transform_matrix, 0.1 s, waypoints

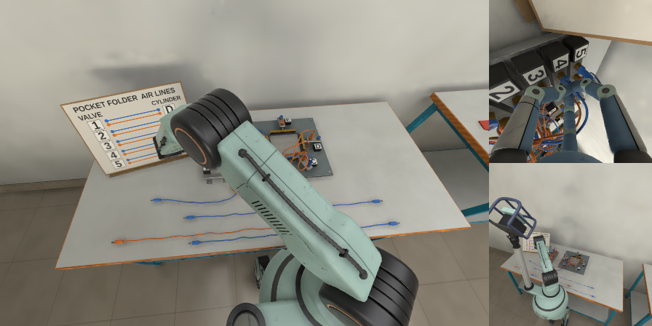R 542 305 886, 56 -45 -70, 56 -41 72, 1, tips 0 -5 142, 10 3 144, -10 3 144. Base. Head -5 60. Camera 35 204 1551, 50 -4 -87, -9 -100 0
matrix: 0.608 0.561 0.562 0.542 0.794 -0.412 -0.447 0.305 -0.019 0.718 -0.696 0.886; gripper: 0.001; thumb: 0.000 -0.005 0.142; index: 0.010 0.003 0.144; middle: -0.010 0.003 0.144
base: 0.000 0.000 0.000
head: -0.087 1.046

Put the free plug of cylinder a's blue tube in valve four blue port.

matrix: 0.615 0.561 0.555 0.542 0.788 -0.416 -0.454 0.305 -0.024 0.716 -0.698 0.883; gripper: 0.002; thumb: 0.000 0.006 0.135; index: -0.013 -0.007 0.127; middle: 0.013 -0.006 0.128
head: -0.094 1.041
